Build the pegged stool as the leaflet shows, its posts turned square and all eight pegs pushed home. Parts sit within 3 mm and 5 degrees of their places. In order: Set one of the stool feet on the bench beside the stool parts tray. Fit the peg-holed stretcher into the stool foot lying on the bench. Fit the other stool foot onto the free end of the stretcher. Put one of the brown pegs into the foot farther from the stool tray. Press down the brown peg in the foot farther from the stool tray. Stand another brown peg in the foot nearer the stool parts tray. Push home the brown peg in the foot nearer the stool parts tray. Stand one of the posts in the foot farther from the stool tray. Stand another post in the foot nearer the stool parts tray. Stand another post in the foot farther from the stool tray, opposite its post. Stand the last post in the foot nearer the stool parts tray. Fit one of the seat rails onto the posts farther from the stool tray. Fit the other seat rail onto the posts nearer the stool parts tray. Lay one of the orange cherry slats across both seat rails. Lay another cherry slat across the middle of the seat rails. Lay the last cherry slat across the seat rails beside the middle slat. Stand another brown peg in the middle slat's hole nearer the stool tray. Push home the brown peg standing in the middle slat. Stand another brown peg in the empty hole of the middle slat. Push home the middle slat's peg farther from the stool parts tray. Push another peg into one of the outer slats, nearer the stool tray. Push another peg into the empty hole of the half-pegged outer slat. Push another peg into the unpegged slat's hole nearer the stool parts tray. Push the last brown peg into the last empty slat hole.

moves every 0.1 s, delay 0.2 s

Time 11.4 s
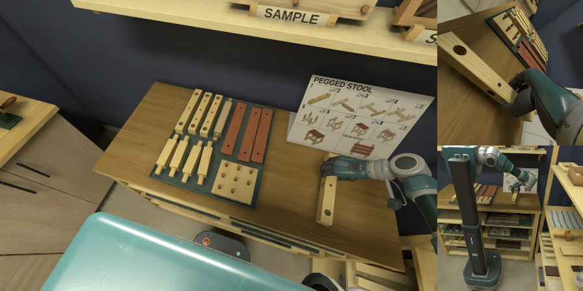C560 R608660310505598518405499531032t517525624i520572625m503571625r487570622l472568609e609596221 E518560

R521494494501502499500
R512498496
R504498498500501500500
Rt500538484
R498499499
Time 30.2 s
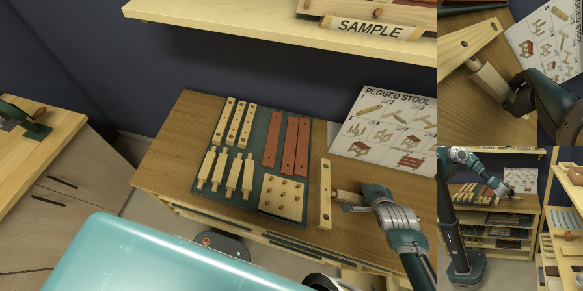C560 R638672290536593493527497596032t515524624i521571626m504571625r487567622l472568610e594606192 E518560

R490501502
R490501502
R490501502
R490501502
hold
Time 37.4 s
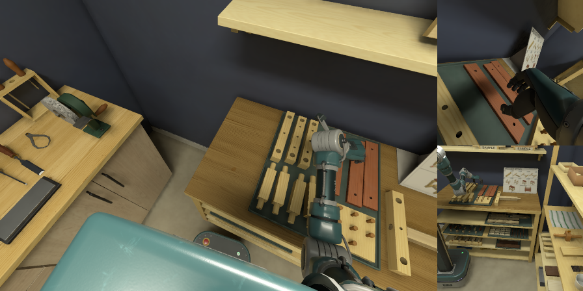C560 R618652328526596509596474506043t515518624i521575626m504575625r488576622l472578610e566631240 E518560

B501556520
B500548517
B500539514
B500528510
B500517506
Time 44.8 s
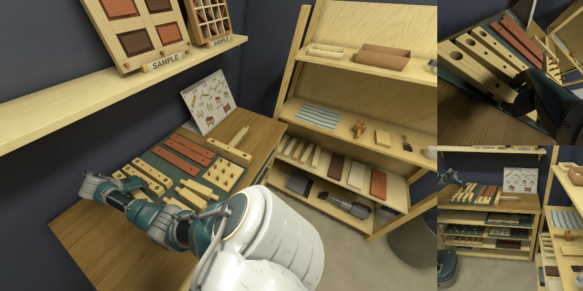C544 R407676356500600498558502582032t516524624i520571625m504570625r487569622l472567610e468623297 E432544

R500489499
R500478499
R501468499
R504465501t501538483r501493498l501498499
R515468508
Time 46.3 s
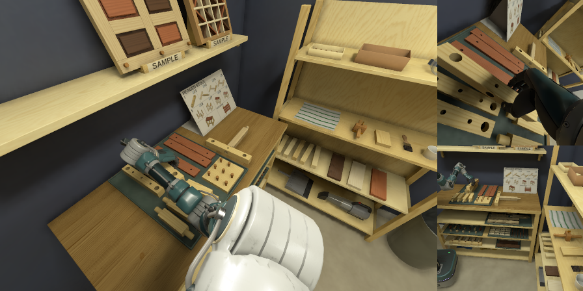C544 R442655378495600499560503580032t516523624i522570626m504570625r487568622l473565609e492629307 E432544

R547492528
R547492528501501502500t500540483r501493498l499500500
R547492528
R548492528501501501500
R547492528501501501500
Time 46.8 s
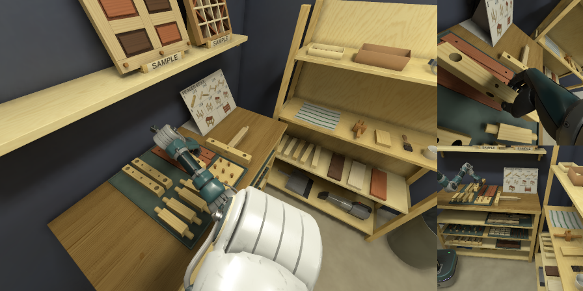C544 R465652392492600500562505579032t516523624i522570626m504570625r487569622l472565609e507629312 E432544

R546493527501502502500
R542493524
R534494518e517491510
R524495513e513492509
R513496506t500540483l501500500
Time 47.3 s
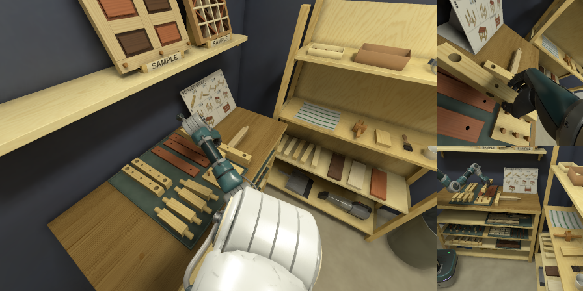C544 R487650406490599501563506577032t516523624i522570626m504570625r488569622l472566609e518626317 E432544

R504498501
hold
hold
R501499498500500501500
hold
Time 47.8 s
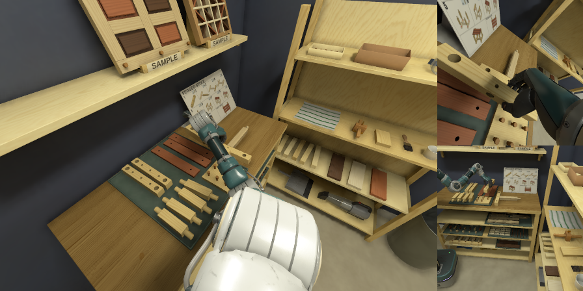C544 R492649409490600501563505577032t515523624i522570626m504570625r488569622l473566609e521624319 E432544

hold
R500498499 B500498500
B499494500
B497487500
B495480500
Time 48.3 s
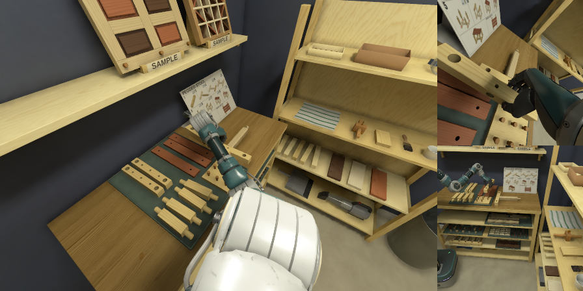C544 R492649409490599501563506577032t515523624i522570626m504570625r488569622l472566609e521624319 E432544

B493473499
B492467499
B490462499
B490458500
B489455499
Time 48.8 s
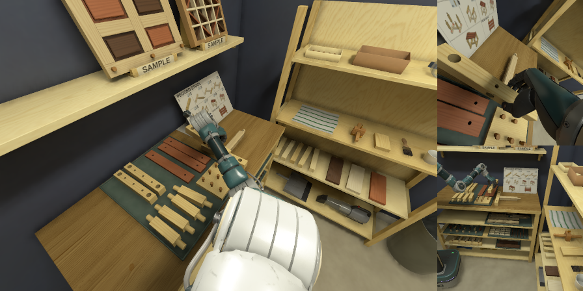C544 R492649409489599501563506577032t515523624i522570626m504570625r488569622l472566609e520624317 E432544

B489452499
B488451499
B489452499
B489454499
B489456499
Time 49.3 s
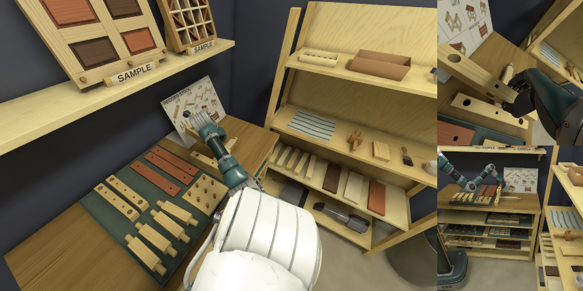C544 R492649409490599501563506577032t515523624i522570626m504570625r488569622l472566609e520624316 E432544

R500498497 B490458500
B491462500
Ri498476492m501489496l500499500 B493468499
B494474499
B495481499
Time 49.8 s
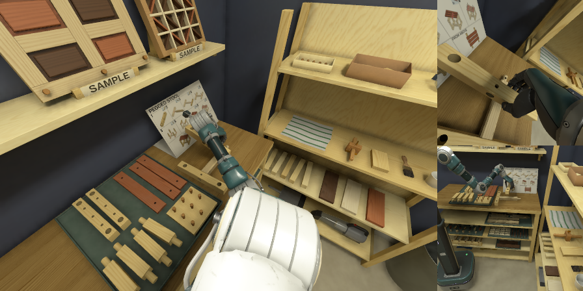C544 R491649409489599501563506577032t515523624i522570626m504570625r488569622l472566609e520624317 E432544

B496487500
hold
hold
hold
hold
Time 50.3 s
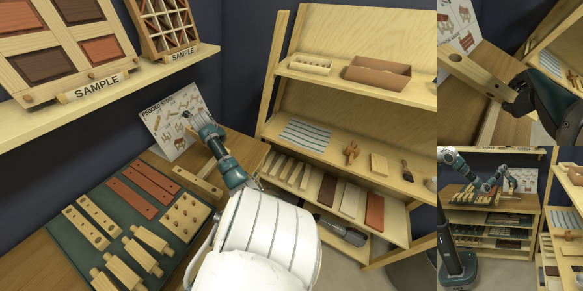C544 R491649408489599501563506577032t515523624i520570626m504570625r487569622l472566609e521624318 E432544

hold
hold
hold
hold
hold
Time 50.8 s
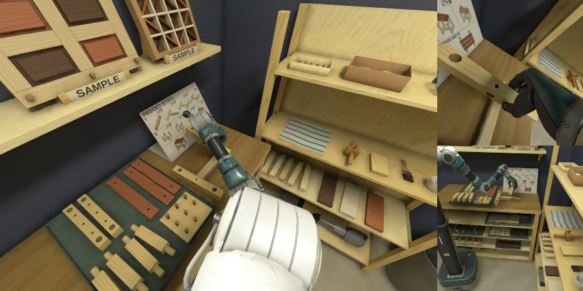C544 R492649409489599501563506577032t515523624i520570626m504570625r487569622l472566609e521624318 E432544

R508502504500499499500
R517506511500498498500
R529510519501497498500
R535513523501497497500
R539515526501497496500
R540516528501496496500
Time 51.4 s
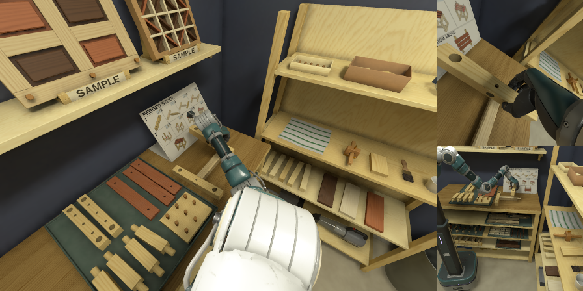C544 R498651413492600501561505579032t515523624i520570626m504570625r487569622l472566609e524622320 E432544

R539518527501496496500
R536521524501496496500
R528525517
R518528510501498498500
R508527503
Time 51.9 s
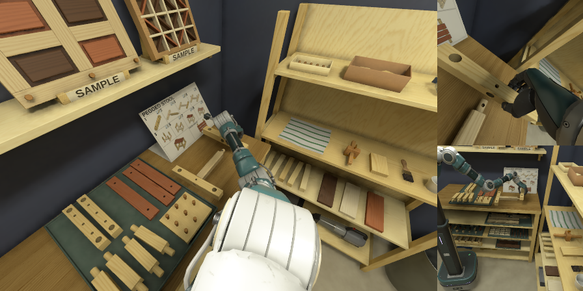C544 R516661427498600500556500583032t515523624i520570626m504570625r487569622l472566609e529617325 E432544

R502521499
R500511498
R500503498
hold
Rt500539484r501492497l499499500
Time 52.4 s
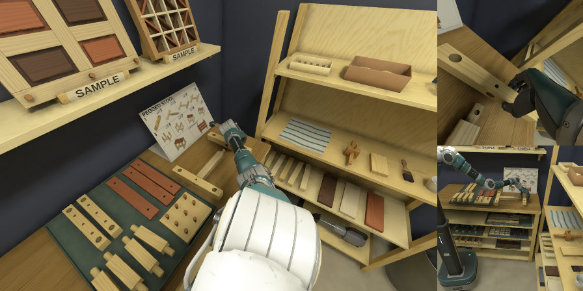C544 R521673430500600501554499584032t515523624i520570626m504570625r487569622l472566609e527616326 E432544

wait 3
Rr501493498l500501500
R500498497
hold
Rr500493498l500498500
hold
hold
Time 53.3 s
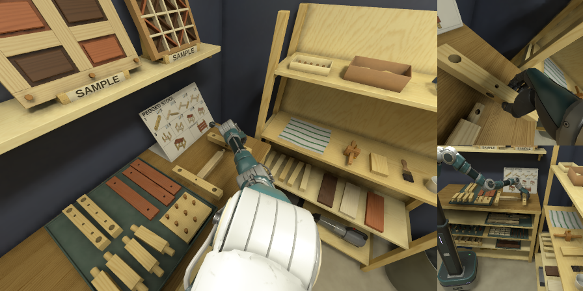C544 R521673430500600501555499584032t515523624i520570626m504570625r487569621l472566609e527616326 E432544

R499501498500499502500
R497505498501497503500
R497508498501497503500
R497509496501497503500
R496507495
R496505493
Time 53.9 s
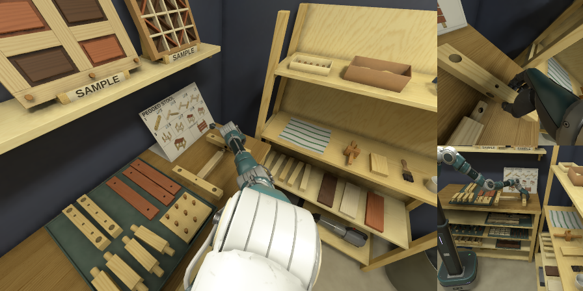C544 R520676430497600502552500585032t515523624i520570626m504570625r487569621l472566609e527616326 E432544

R496501493
R497500492
R498500494
hold
hold
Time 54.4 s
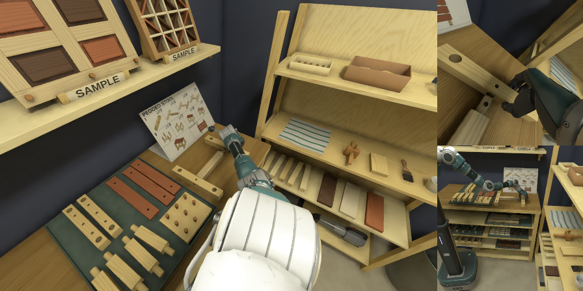C544 R518678427496600502551500586032t515523624i520570626m504570625r487569621l472566609e527618323 E432544

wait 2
R499500497
R499500496500499500500
R498500495
R497500494t499539484l501500500
R496500492
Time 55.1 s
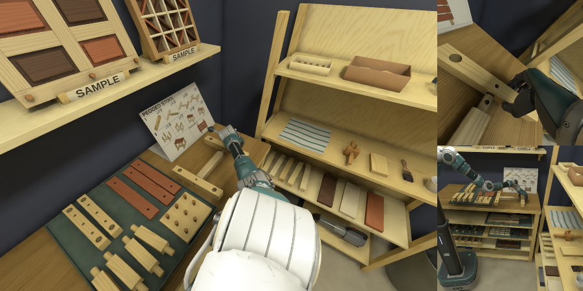C544 R517678427496600502550500586032t515523624i520570626m504570625r487569621l472566609e528619323 E432544

R496500492
R497500493l500498500
hold
hold
hold
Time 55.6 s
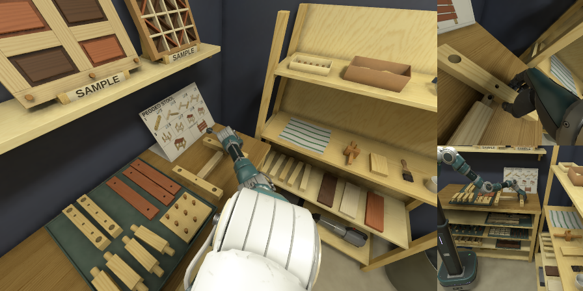C544 R516678424497600502550500586032t514523624i520570626m504570625r487570621l472567609e528621321 E432544

hold
R498500497
R496500494
R495500491
R494500489
R494500489
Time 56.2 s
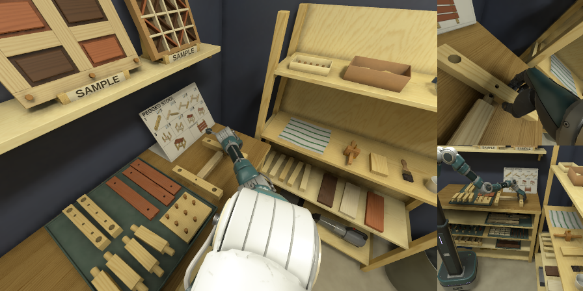C544 R515678423497600502550500586032t514523624i520570626m504570625r487570621l472566609e528621320 E432544

R495500490e503501497
R496500492
R496500492
R497500494
hold
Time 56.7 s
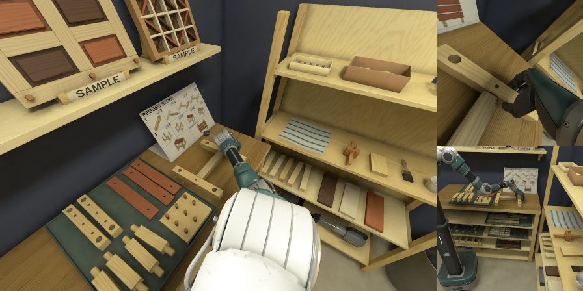C544 R512678419497600502550500586032t514523624i520570626m504570625r487569621l472566609e529623317 E432544

R499500498500499501500
hold
hold
hold
hold
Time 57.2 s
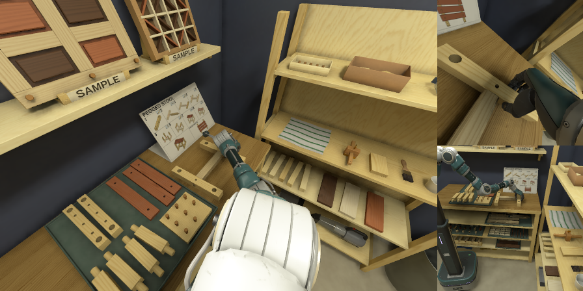C544 R512678419496600502550501587032t514523624i520570626m504570625r487569621l472566609e530624317 E432544

R500499499t501539484r501494498l500499500
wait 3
R501499499500500500500t500525492i501485496m500493497r500497499l500499500
Rt500504500i500497500m500499500r500499500l500499500
Rt500499500i500501500m500501500r500501500l500501500
Rt500499500i499502500m500502500r500502500l500502500
Rt500499499i500502500m500502500r500503500l500503500
Rt500499499i500503500m500503500r500503500l500503500
Rt500493499i500506499m500506500r500506500l500510500
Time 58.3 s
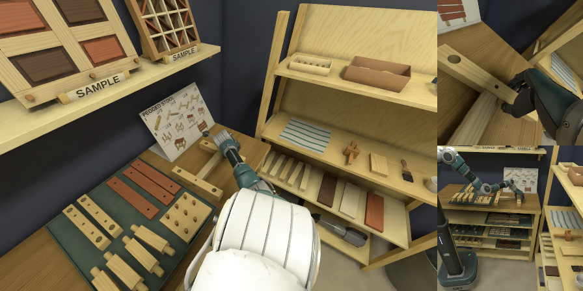C544 R512678419496600501550501587036t515520625i520572626m504571625r487571621l472567609e530624317 E432544

Rt500496500i500504499m500505500r500504500l500510500
Rt500498501i501501500m500502501r500502500
Rm500499500
R500496498t500502500l501500500
R500489498
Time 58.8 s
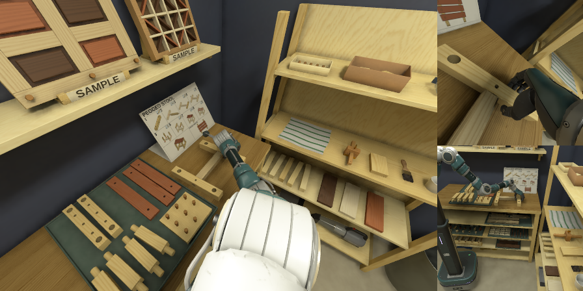C544 R512678419496600501550501587047t515516624i520577625m504577625r487576621l472578609e530624316 E432544

R500480498
R500473498
R500471499
R500475499
R500482499
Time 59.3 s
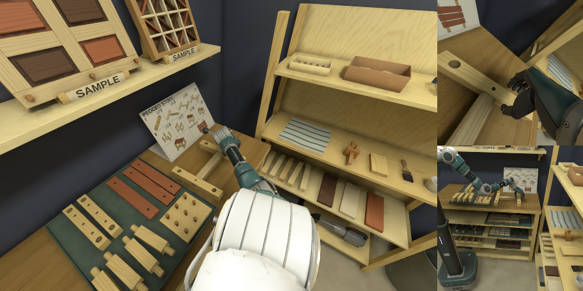C544 R512672418496600501550501587043t515518624i521576626m504576625r487576621l473578609e531623316 E432544

R500490498
hold
hold
hold
hold
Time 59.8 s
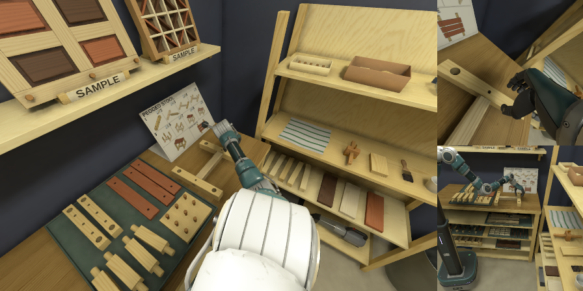C544 R512664418496600501550501587043t515518624i521576626m504576625r487576621l473578609e532622317 E432544

R500499499
R500499500
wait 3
Ri500501500
Rt500495501i499507501m500492497r500497499
Rt500485502i497518501m501476482r501480490l501488498
Rt500476500i495524499m502472466r502466470l505470487
Rt500476498i495522497m502479459r503469453l506461465
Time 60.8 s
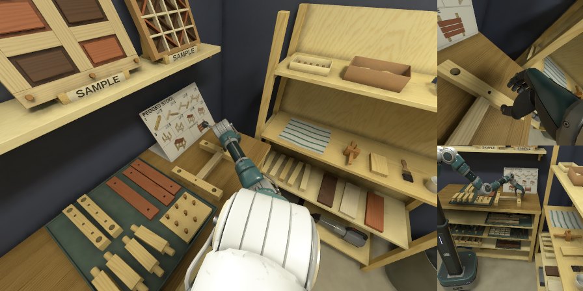C544 R511664418496600501550501587046t515515625i521580626m504571623r487574621l473578609e532622317 E432544

Rt501484497m501490469r502484460l504475457
Rm501496487l501491467
Rm500499493r500500494l500500486
Rt500499500r500501495l501500495
R499500495500499500500t500509501i500496501l500500496
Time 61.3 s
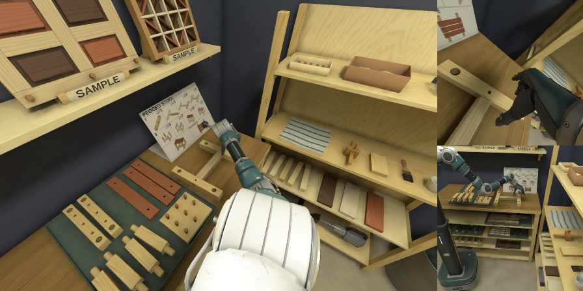C544 R511664418496600501550501587071t515488623i515606624m506543578r490539570l478539564e532622317 E432544

R496499486500495500500t500515502i500490502
R492499475501491500500t500516501i500489501
R488498463501486500500t500512500i500487500
R485498455501483499500t500511500i500489500
R484497451501481499500t500513500i500488500e527507468
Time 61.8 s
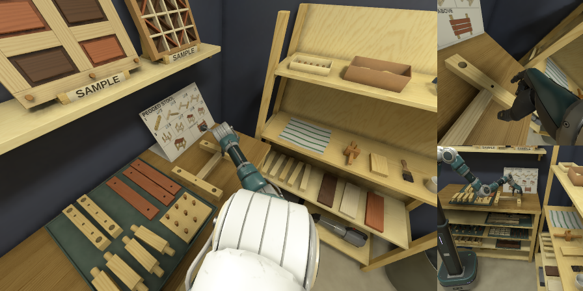C544 R509664412496600502543500590051t515503625i515594625m506544574r490540566l478539559e534624313 E432544

R483498451501480499500t500514500i500487500
R483498452500479500500t500511500i500488500
R482499452500480500500t500509500i500488500
R483498452500480500500t500508500i500489500
R482498452501480500500t500506499i500492499m500500499r500500499
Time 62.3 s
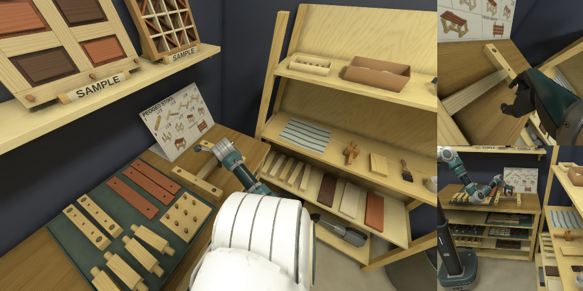C544 R501663390497600503510498599024t515521625i515575625m506544574r490540566l478539559e547628297 E432544

R483498453501480500500t500499500i500499500m501500500r499500500e525492477
R482498454501480500500t500501499i500497499m500500501r499500500
R483498455500480500500t501515496i502484496m500500499r500500499l501501499
R482498455500480501500t500501500i500499500m499500500r501500500l501500500
R482499455500480501500t501512497i502490497m500500498r501500499l501500499
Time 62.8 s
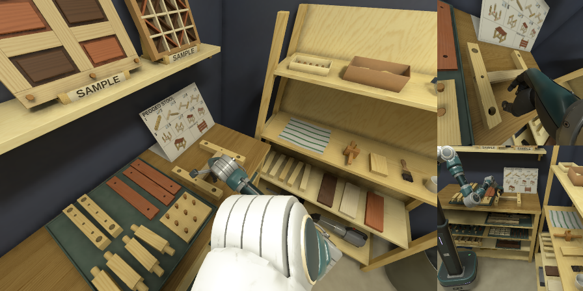C544 R492662367497600504476495597014t515526624i515566625m506543574r489540566l478539559e558626284 E432544

R482499456500480501500t499493502i498508502m500500501r500500501l500500501
R483498458500480500500
R483498459500480501500i498508502
R482498459500480501500
R482499459500481501500
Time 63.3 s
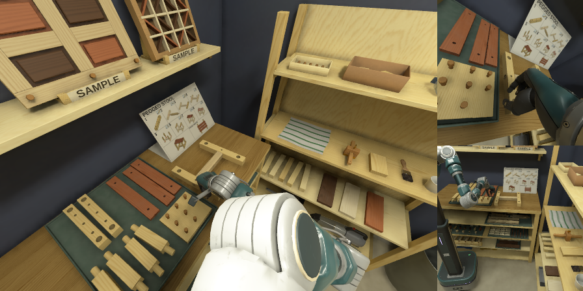C544 R484661346495600504444494583010t515529624i515564625m506544574r490540566l479539559e567620277 E432544

R483499460501481501500
R485501465501483501500
R488504473500487500500
R492506483499492500500
R496504492
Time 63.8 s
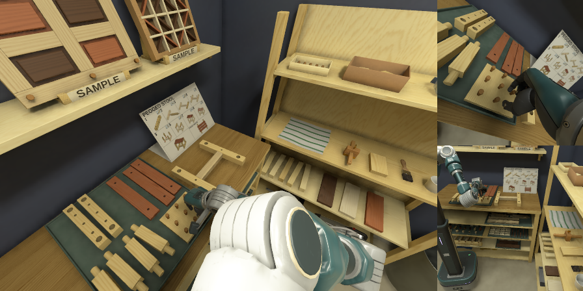C544 R476661327493600503421492561013t515527624i515566625m506544574r490540566l479539560e574614276 E432544

hold
hold
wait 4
R498500500
hold
hold
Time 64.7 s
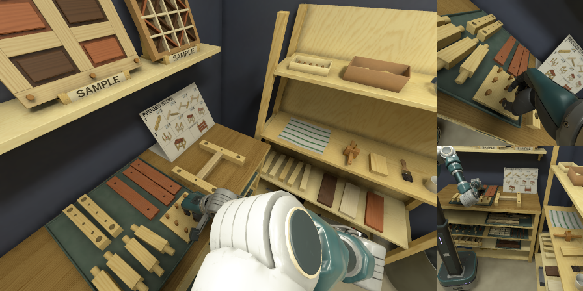C544 R474662324493600502418493557013t515527624i515566625m506544574r490540566l479539560e574614277 E432544

hold
R501507504502500499500
R502514507
R502519507502500499500
R501518505
R500516502501500500500
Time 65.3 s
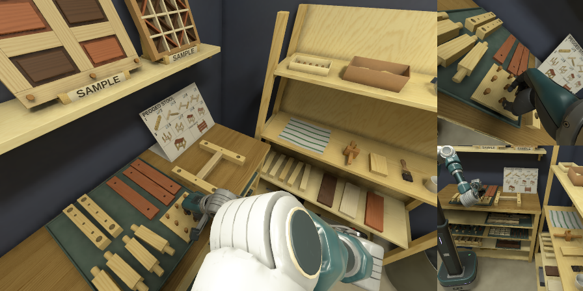C544 R474665326493600504418492557013t515527624i515566625m506544574r490540566l479539560e573614277 E432544

R499512500
R499507499
hold
hold
Rt500504500i500498500
